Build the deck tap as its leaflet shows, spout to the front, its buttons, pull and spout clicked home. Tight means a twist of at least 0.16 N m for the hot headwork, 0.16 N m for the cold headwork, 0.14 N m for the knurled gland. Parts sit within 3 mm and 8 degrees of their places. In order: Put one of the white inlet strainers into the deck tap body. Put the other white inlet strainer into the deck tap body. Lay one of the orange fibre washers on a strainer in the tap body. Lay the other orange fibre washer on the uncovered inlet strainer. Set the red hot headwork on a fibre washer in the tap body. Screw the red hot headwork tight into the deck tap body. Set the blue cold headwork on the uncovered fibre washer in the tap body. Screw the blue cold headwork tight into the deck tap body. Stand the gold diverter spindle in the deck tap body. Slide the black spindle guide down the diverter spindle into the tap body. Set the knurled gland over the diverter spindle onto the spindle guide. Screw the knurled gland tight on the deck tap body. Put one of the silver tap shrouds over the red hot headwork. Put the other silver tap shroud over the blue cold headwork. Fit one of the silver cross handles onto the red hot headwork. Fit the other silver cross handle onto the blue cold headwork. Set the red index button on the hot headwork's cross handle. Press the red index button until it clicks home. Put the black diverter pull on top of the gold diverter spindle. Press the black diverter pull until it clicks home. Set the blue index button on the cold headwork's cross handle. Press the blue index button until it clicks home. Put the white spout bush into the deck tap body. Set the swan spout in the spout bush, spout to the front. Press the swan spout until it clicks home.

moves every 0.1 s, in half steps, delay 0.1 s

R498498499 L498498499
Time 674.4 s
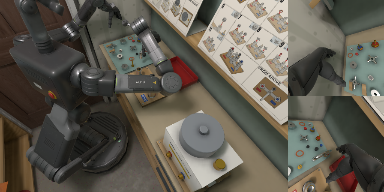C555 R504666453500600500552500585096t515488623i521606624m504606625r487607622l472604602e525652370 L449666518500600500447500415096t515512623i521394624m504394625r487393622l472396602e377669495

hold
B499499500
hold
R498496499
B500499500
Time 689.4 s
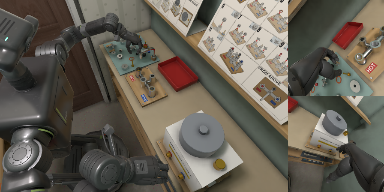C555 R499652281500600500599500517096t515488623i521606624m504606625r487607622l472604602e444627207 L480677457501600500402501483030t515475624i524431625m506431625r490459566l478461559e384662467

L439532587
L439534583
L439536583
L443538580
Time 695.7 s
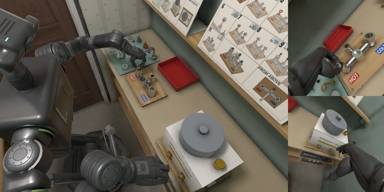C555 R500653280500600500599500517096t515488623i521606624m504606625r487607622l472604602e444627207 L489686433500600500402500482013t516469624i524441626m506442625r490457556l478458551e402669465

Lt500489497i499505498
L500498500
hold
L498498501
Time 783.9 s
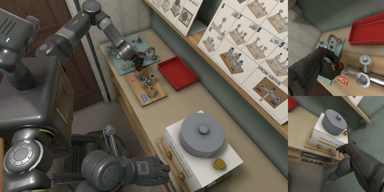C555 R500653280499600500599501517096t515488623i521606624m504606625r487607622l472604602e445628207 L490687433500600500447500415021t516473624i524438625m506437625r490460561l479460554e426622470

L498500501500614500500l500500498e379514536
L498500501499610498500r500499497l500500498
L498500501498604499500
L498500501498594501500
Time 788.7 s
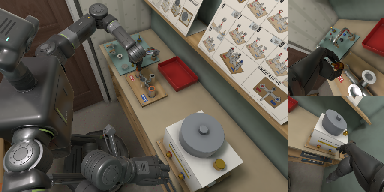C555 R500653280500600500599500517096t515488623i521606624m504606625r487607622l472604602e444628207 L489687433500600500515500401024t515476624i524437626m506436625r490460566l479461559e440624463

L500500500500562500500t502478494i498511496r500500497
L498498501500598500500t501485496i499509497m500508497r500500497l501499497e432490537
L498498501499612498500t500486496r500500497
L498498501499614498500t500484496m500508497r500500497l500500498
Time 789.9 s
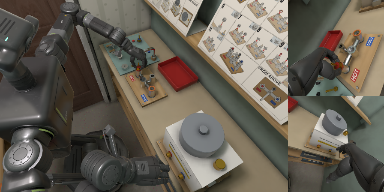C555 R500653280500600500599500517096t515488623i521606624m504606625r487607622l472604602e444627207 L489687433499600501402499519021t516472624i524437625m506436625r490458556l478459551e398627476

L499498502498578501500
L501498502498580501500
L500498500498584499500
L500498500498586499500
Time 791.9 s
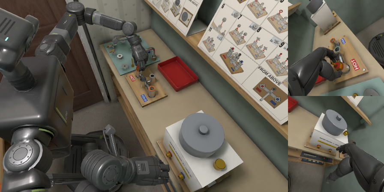C555 R500652280500600500599500517096t515488623i521606624m504606625r487607622l472604602e444627207 L489687433500600500441499580036t515479624i524428625m507428625r490460563l478461559e406627475

L500498500500416500500r500500502
L502498499500418500500
L501498498500420500500
L500498500500422500500
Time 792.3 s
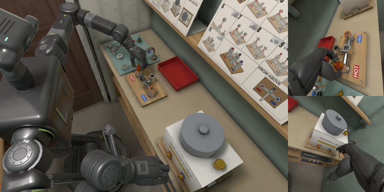C555 R500652280500600500599500517096t515488623i521606624m504606625r487607622l472604602e444627207 L489687433500600500406500534036t515479624i524428625m507428625r490460565l478460559e398627476

L500498500500420500500e525494499
L502498501500412500500
L504498501502402499500
L502500501502392499500
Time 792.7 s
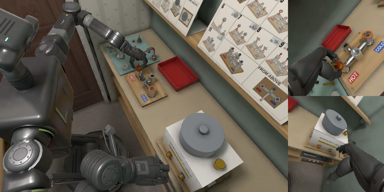C555 R500652280500600500599500517096t515488623i521606624m504606625r487607622l472604602e444628207 L489687433500600499405499468036t515479624i524428625m507428625r490460565l478460559e405626475

L502500501502388499500
L500500500500386500500e619486466
L500498500501386502500i499501500m500501500
L501498502501386504500t500496500i499505500m500505500e607492453
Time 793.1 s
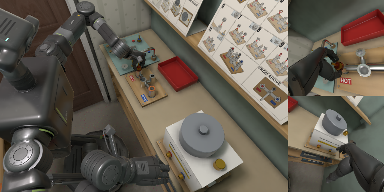C555 R500653280500600500599500517096t515488623i521606624m504606625r487607622l472604602e444628207 L489687433501600499447500415036t515479624i524428625m507428625r490460565l478460559e421625472

L500500500501386504500i500505500e592494453
L498500499501416502500t500496500i500505500m500505500
L498498499501460502500t500501500i500505500m500505500
Li500505500m500505500
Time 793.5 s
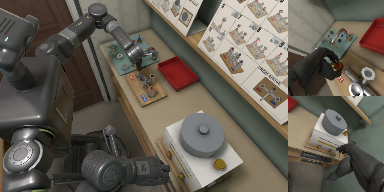C555 R500653280500600500599500517096t515488623i521606624m504606625r487607622l472604602e444627207 L490687433501600500511500401027t515476624i524434625m507433625r490460565l478460559e439624464

Lt500500501i500501500m500501500
Lt501490498i499504498m499504498r500500499
Lt502478494i498509497m499509496r500500497l501500498
L498500501500532500500t502473491i498513496m499512495
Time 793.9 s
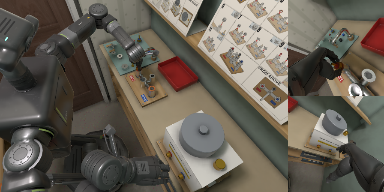C555 R500653280500600500599500517096t515488623i521606624m504606625r487607622l472604602e444627207 L490687433500600500512500401023t515474624i524436625m506436625r490460565l478460559e440624463

L498498501500576500500t502480494i499511497m500510496r500500497l501499497
L498498501500606500500t501478493i499512496m500512495r500500497e422490540
L498498501500616500500t502475491i498514495m500513494l500500498
L498498501500618500500t502471490i497515495m499515494r500500497l500500498
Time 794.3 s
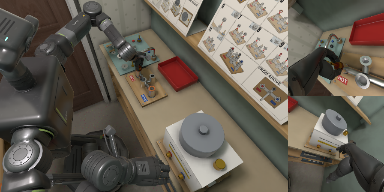C555 R500653280500600500599500517096t515488623i521606624m504606625r487607622l472604602e444627207 L490687433500600500460500408021t516473624i524438625m506436625r491460561l479460556e431623468

L498500501499616498500t502469488i497515494m499516493l500500498
L498498501499610498500r500499497l500499498
L498498501499606498500l500499498
L498500501499596498500t501470488i497516494r499499498l500499498
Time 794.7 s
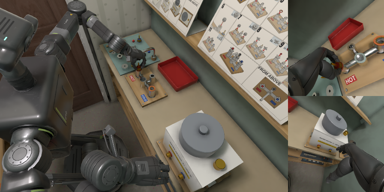C555 R500653280500600500599500517096t515488623i521606624m504606625r487607622l472604602e444627207 L490687433499600500407499464020t516472624i524438625m506437625r491459558l479459553e409625475

L499500502498588499500
L499500502498580501500
L501500502500580500500r500498499
L501500502499578498500
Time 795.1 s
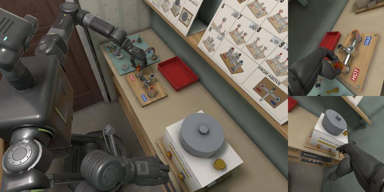C555 R500653280500600500599500517096t515488623i521606624m504606625r487607622l472604602e444627207 L489687433499600501405499531020t516472624i524438625m506437625r490458556l478458551e398627476

L501498502498578499500
Re502500499 L501498502498580501500e531490499
L501498502498586501500
L500498500498592501500
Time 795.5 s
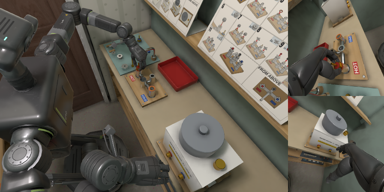C555 R500653280500600500599500517096t515488623i521606624m504606625r487607622l472604602e444627207 L489687433500600501430499572020t517472624i524437625m506437625r490457556l478458551e401627475

L500498500498600501500t498470488
L500498500500606500500
L498498499498580499500t494471488m500514493
L498498499498538501500
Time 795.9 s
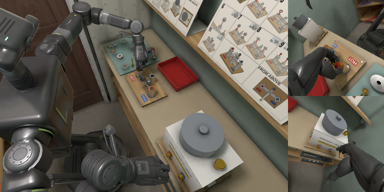C555 R500653280499600500599500517096t515488623i521606624m504606625r487607622l472604602e444627207 L490687433500600500491500600019t524471624i523436625m505439624r490457556l478458551e415626473

L496496499500512500500t487471488i498518493m501512494
hold
Lt484471488
Lt495483495i499511497m501507497
L496498499t498497499i500502499m500501499
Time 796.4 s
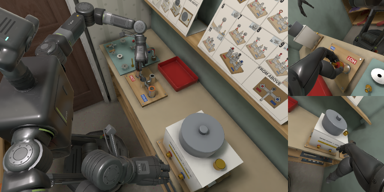C555 R500653280499600500599501517096t515488623i521606624m504606625r487607622l472604602e444627207 L490687433501600500500500600018t526471623i523436625m505439624r490457556l478458551e419626472

L496498499501504502500t500501500i500499500m500499500
Lt499501500i500499500m500498500
Lt499502500i500498500m500498500
Lt499502500i500497500m500498500
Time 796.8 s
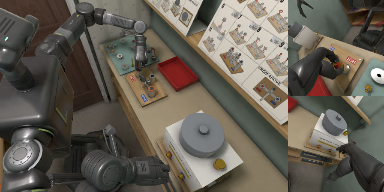C555 R500653280500600500599500517096t515488623i521606624m504606625r487607622l472604602e444627207 L490687433500600500501500600023t526473623i523434625m504437625r490457556l478458551e420626472

Lt496507500i500494500m500491500r500502502l500501501
Lt493506501m501490500r500501504l501503503
Lt492503501m502492500r500503505l501502505
Lt494500501m501498501r500501506
Lt496499500i500499500l500500502
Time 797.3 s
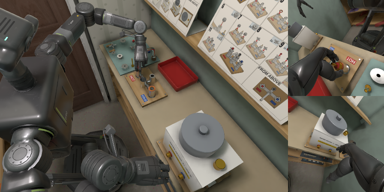C555 R500653280500600500599500517096t515488623i521606624m504606625r487607622l472604602e444627207 L489687433500600500501500600037t519480624i523429625m505427625r490459560l479461554e420626472

Lm500501500r500499503l500500502
Lr500500502
L500498500500498500500t499500500r500500502l500500502
L500498500500476500500l500500502
